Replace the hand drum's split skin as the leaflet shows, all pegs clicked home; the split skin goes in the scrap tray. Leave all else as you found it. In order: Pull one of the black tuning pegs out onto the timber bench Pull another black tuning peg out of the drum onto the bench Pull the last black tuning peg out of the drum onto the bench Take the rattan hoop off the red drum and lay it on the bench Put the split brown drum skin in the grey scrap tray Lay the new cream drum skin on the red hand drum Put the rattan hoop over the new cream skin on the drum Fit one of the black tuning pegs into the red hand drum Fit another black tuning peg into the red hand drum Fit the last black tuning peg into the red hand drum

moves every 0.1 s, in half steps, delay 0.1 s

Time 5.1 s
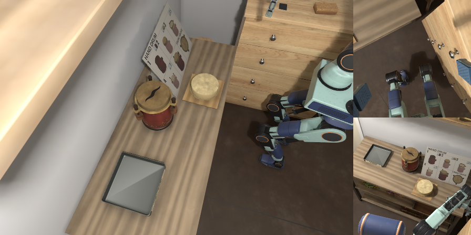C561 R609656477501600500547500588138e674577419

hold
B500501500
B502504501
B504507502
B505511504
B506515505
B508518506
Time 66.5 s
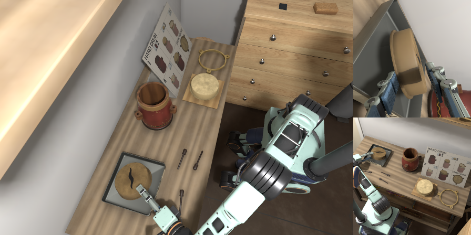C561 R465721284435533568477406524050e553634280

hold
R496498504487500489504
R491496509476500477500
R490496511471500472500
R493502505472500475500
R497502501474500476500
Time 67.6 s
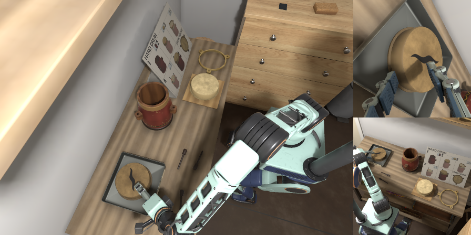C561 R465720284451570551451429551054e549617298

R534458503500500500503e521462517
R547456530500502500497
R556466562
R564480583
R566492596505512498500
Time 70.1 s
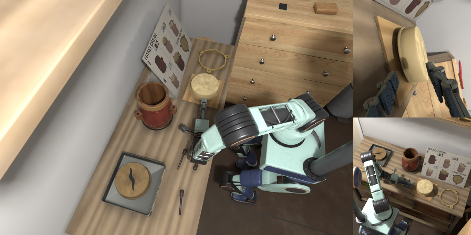C561 R530725387514519597502402519052e537626309

hold
R501504516
R501506534
R502506537
R501504530
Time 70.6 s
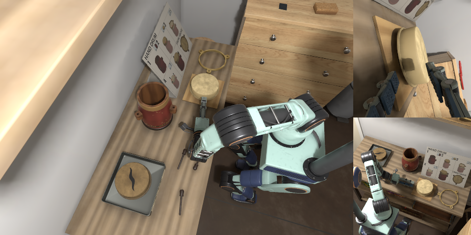C561 R530726391514519597502402519052e536627311

R504504524
R503504521
R504504520
R504504520
hold
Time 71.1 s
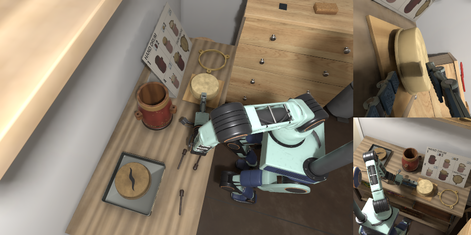C561 R531727397514519597502402519052e534628313

hold
R500500500
hold
R500498500
R500494496507500499500
R499488493513500500500
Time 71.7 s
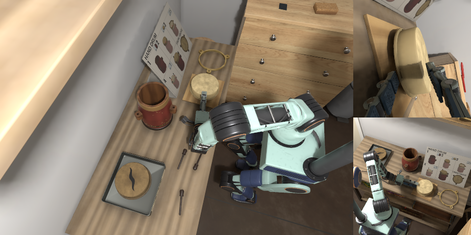C561 R531726398514519597502402518052e534628313

R498492495510500498500
hold
hold
R500500500502500501460
R500500500502500501460
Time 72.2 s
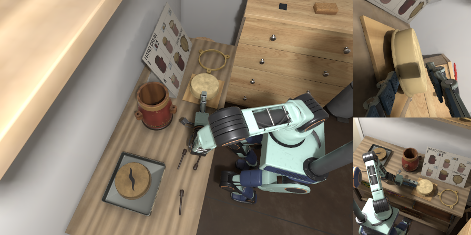C561 R531725397514513598501401513052e533631311

R500500500500500500460
R500500500500500500460
R500500500500500500467
hold
hold
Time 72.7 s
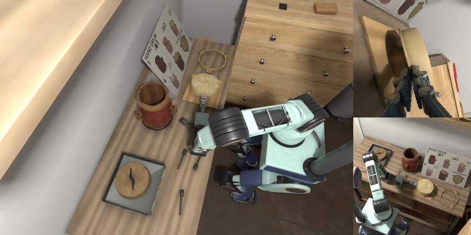C561 R531725397514512598502401512000e533631311

hold
R500498500
R500492500
R500484500
R500474500
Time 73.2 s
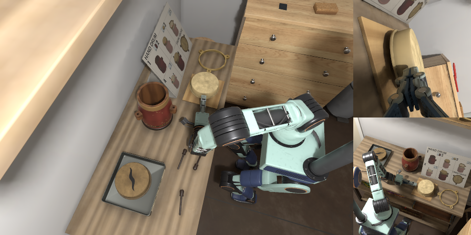C561 R531724397514512598502401512000e534630311

R500466500
R500456500
R500448500
R500448500
R500452500e524456514
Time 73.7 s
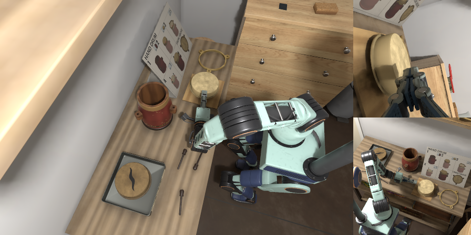C561 R531712397514513598502401513000e540618312

R500470500
hold
hold
R500500500
hold
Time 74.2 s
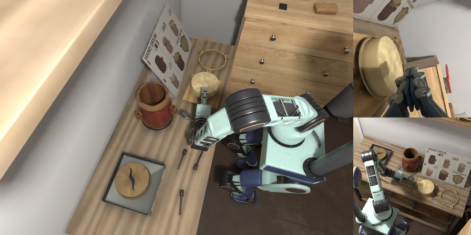C561 R531708397514513598502401512000e542615314

R499504493500500500540
R495512478500500500540
R495522470498498499540
R498530477496500500540
R501538489495500502534
R500542500493500501500
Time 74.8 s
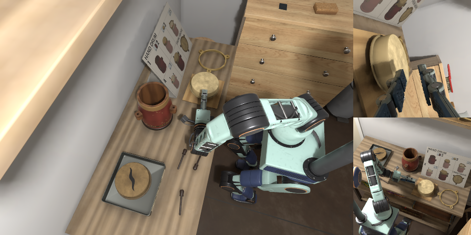C561 R530713392514514598502401514039e540619311

R502542505493500501500
R503538508493500501500
R502534510
R502530510
R501524507
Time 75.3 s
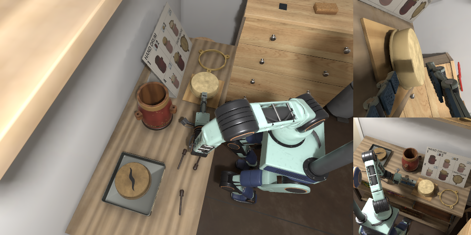C561 R531723394514519597502402519052e536625312

hold
hold
hold
R502502510
R502502519
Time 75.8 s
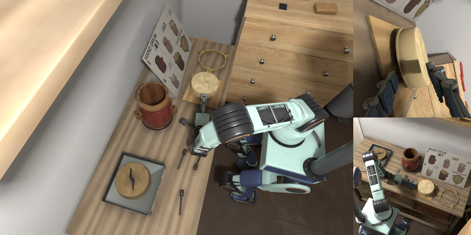C561 R531726395514519597502402519052e535626312

R503502521
R501504521
R501504521
R502502519
R501502512
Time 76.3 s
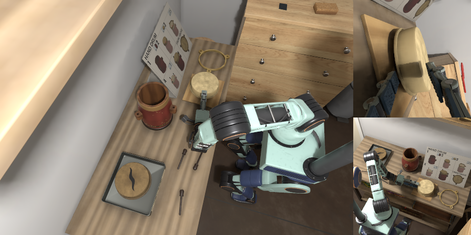C561 R531726400514519597502402519052e534628314

hold
R500500500
hold
R501498498502500501500
R498494495507500499500
R497490492513500497500
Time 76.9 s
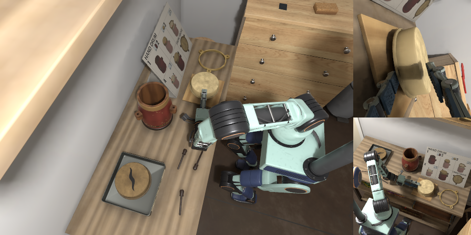C561 R532726401514519597503402519052e534628314

R498492495510500498500
R501496498
R502498501502502501500
R500500500502500501460
R500500500500500500460
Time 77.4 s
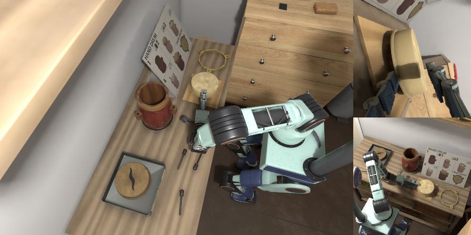C561 R531725400514512598502401512052e533631312

R500500500500500500460
R500500500500500500460
R500500500500500500490
R500500500500500500490
R500500500500500500490
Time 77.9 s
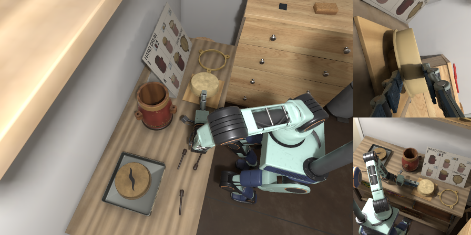C561 R531725400514512598502401512037e533631312

R500492500
R500484500
R502474501
R500464500
R500454500
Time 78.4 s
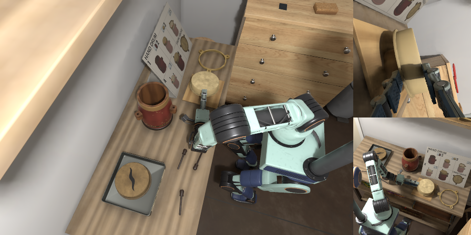C561 R531721400514513598502401512037e535626312

R500448500
R500448500
R500452500
R499472502
hold
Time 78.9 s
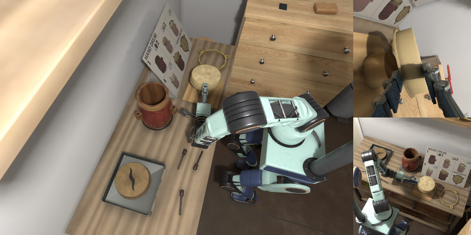C561 R531709400514513598502401513037e541616314

R500500500
hold
R499494497
R492468485
R484438470
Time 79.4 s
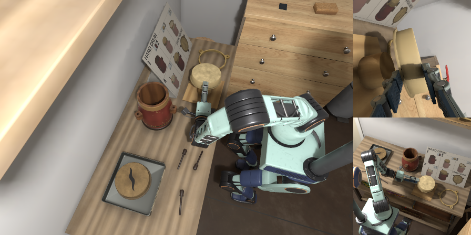C561 R531706400514512598502401512037e544613314

R472420457500496500500
R460416451498488499500
R449418446497478501500
R440420446496470503500
R434430445499468502500
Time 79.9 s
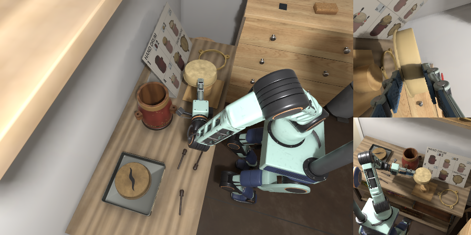C561 R521685387502516599501401516037e562595316

R427434441502466501500
R420442440504466502500
R419452442505466503500
R412466438509466504500
R413486441513468504500
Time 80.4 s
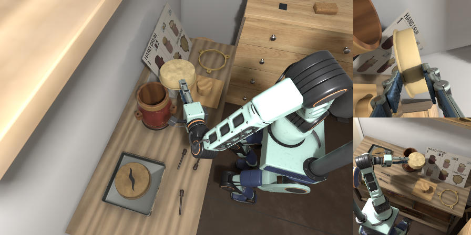C561 R500669371471514595497401514037e571589316

R427518450513470504500
R446542464512474504500
R468552480512480504500
R485552490510484503500
R496532498
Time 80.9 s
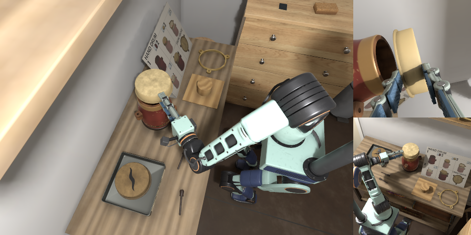C561 R485676361451503587499400503037e563597308

R502510501
hold
hold
hold
R498496504495500497500
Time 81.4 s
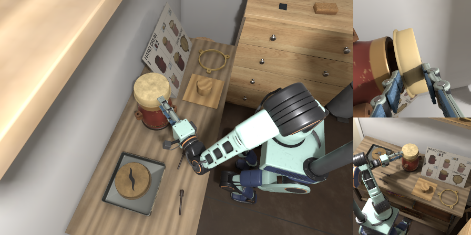C561 R485680361448502585499400501037e561600306

R495494506487500494500
R496494509484500492500
R496496507486498493500
R498502504491498496500
R500506500
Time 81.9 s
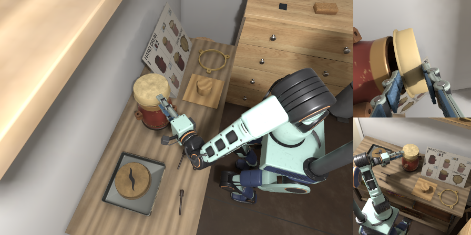C561 R484679363448513584494401511037e565594311

R501510498
R502510496
R503510495502500501500
R503508495504500502500
R502508496504500502500
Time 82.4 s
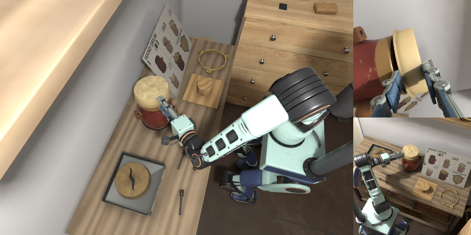C561 R484681362448514584493401512037e564596310

R502510496504500502500
R501512498504500502500
R501512498
R501510498502502501500
R501510498504500502500
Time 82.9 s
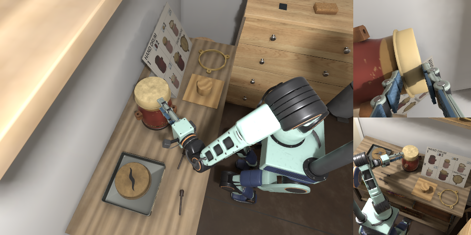C561 R484684362448510585495401509037e561598308

R501512498504500502500
R503510499504500502500
R501510498
R501512498504500502500
R501510498
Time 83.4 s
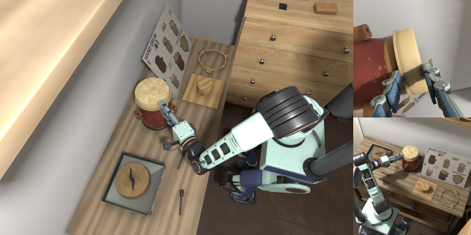C561 R484687361447506585497400505037e557603304

R501512498504500502500
R501510498
R501510498504500502500
R503510499
R502512501502500501500
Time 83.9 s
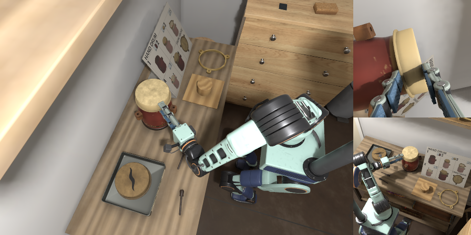C561 R484690361447502585499400501037e555608302

R500512500
R501510498
R501510498
R500510500500502500500
R500508500
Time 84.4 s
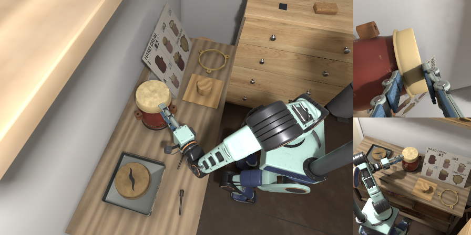C561 R484692361447501585500400501037e553610301

hold
hold
R503498499497500501515
R504496496
R508494488
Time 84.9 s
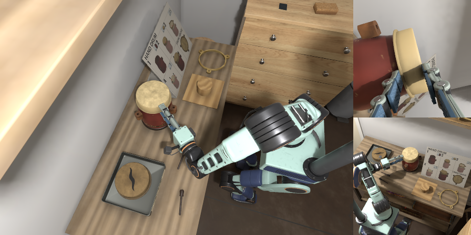C561 R484693361448501585500400501037e553610300

R512496481500500500500
R515496474
R518494473497500501500
R529478486477502511500
R538464503458504522500
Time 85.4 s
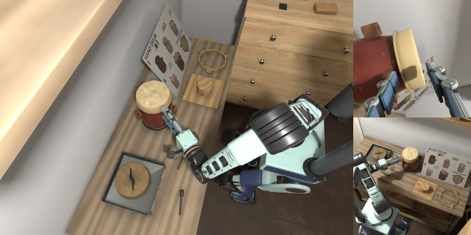C561 R488692356448502585500400502052e556608299

R545468527447506525503
R544486546448508523500
R542498559448512523497
R541504561449516522500
R537506561449520522500
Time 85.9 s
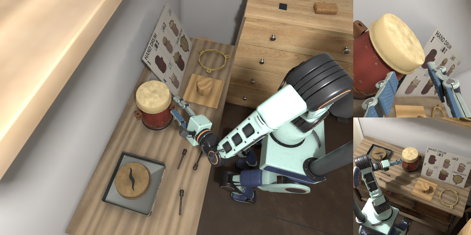C561 R499686364449529581522413544052e573588317

R536510563449522522500
R534512562450522520500
R534512562451524518500
R534514562454528517500
R531516563453532514500
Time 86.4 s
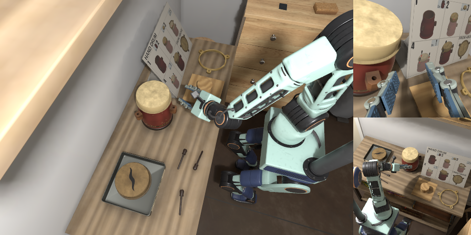C561 R509689381456556571549449571050e591578335

R531518563454532513500
R531518563455534514500
R531516560459534511500
R528516556461536507500
R525516553465534507500
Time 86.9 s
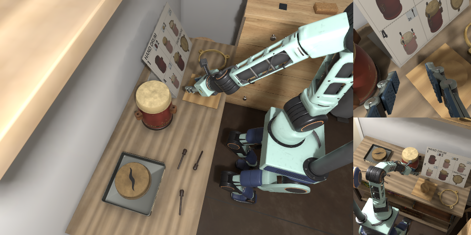C561 R519695399469580552577490563050e600577344

R523518552468534506500
R524516550470534503500
R524518550469536500500
R527520554467538499500
R527524558465542498500
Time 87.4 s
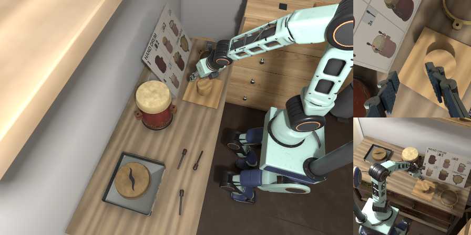C561 R525699412479591536593507537050e593578347

R527526558466544497500
R527526558467548495500
R527526558470548492500
R530530562472546488500
R534538575479538489500
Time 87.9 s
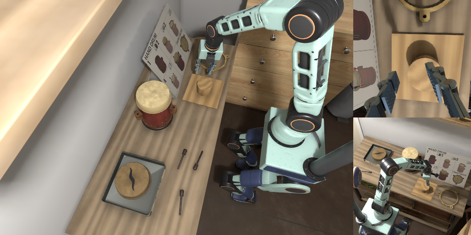C561 R532705428493599511599507493050e577585361

R538548586487524494500
R536550580495512497500
R531552571
R521550553
R514546534
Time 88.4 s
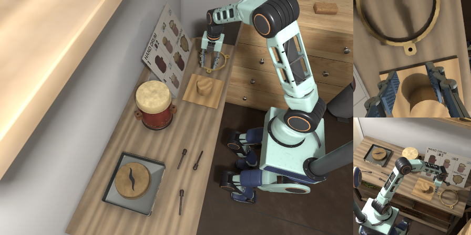C561 R542718449501600499596499472050e566598381

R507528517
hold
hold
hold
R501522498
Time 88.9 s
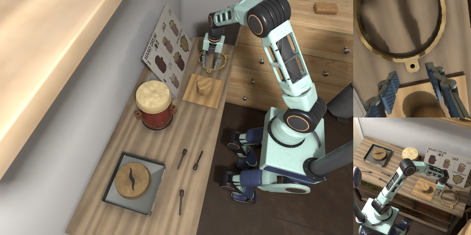C561 R544724453500600500596500472050e565602386

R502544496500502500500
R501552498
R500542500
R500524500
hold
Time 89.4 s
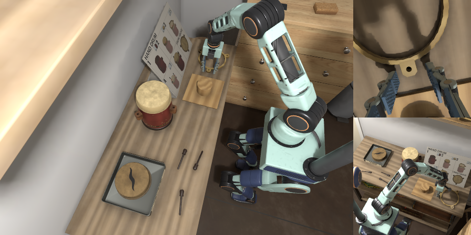C561 R544734453500600500596500471050e563606389

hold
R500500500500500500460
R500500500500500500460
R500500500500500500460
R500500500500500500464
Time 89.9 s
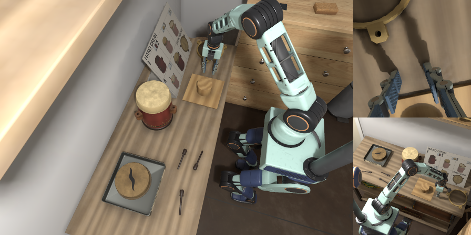C561 R544735453500600500596500471036e563607389

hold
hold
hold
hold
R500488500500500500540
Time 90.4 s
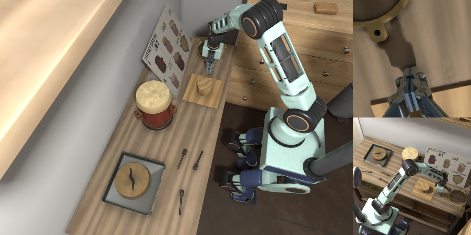C561 R544735453500600500596500471000e563607389

R501474503500500500540
R498458521500500500540
R496448545500500500540
R493454568500500500531
R494468580
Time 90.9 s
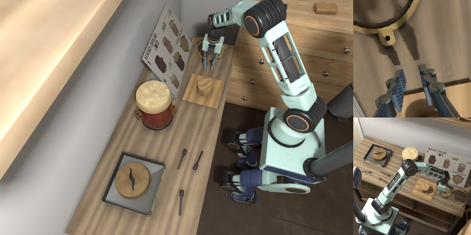C561 R543726458500600500596500471033e564605389

R494492575
R495512555500502500500
R495514529
R498506508
hold
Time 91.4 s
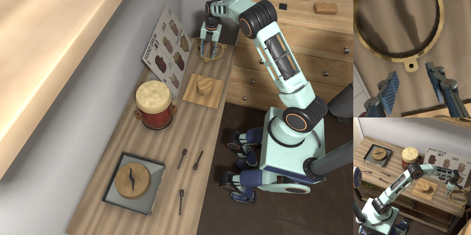C561 R542724474501600499596499470050e564615399

hold
R500522500
R501542498502500501500
R501550498
R500540500
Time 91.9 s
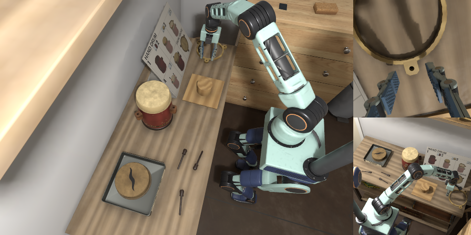C561 R542729473500600500595500470050e563616399

R500524500
R500508500
hold
R500500500500500500460
R500500500500500500460
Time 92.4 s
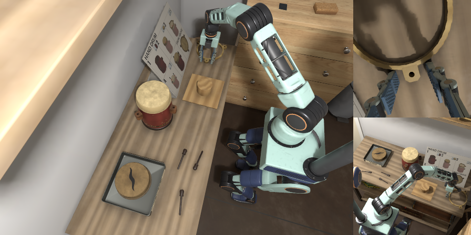C561 R542735473500600500595500470050e562619401

R500500500500500500460
R500500500500500500461
hold
hold
hold
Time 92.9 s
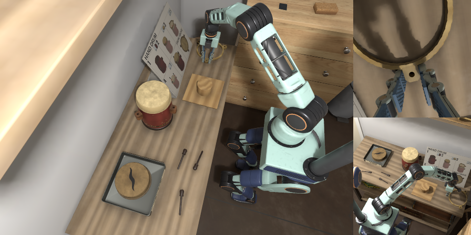C561 R542735473500600500595500470025e562619401

hold
R500488500
R499472497500498500500
R492446485500488500500
R485424468500478500500
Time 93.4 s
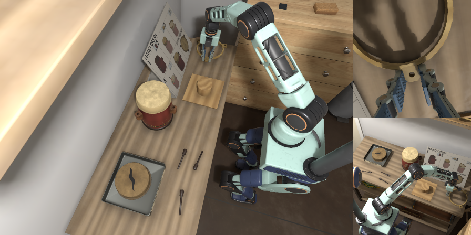C561 R541728472500600500597500474025e563615398

R478410451500470500500
R471404437498466499500
R468406430499466497500
R464408424499466497500
R464412424498466499500
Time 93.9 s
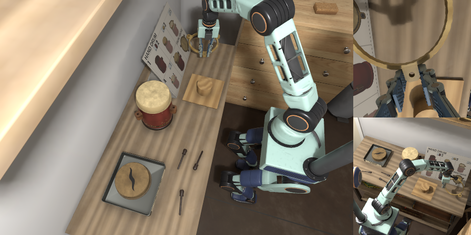C561 R533703455500600501600500504025e568598382

R463414421498466499500
R462416419498466499500
R461418416498464499500
R461422416498466499500
R457422412498466499500
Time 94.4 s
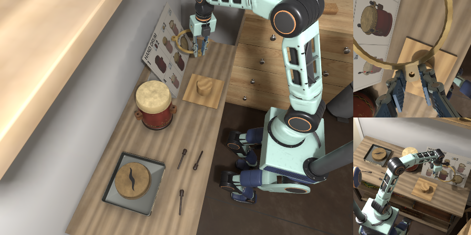C561 R523681433500600501593500536025e576587366

R457426412498466499500
R458430410498466499500
R459436408498466499500
R454440404500464500500
R451446400500464500500
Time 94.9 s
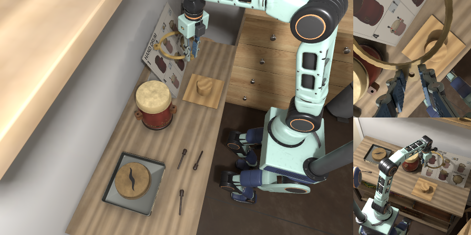C561 R513664411500600500579500562025e581583358

R453456396498466499500
R451476395498466499500
R451498393497466501500
R456534404499466502500
R466564425500468500500
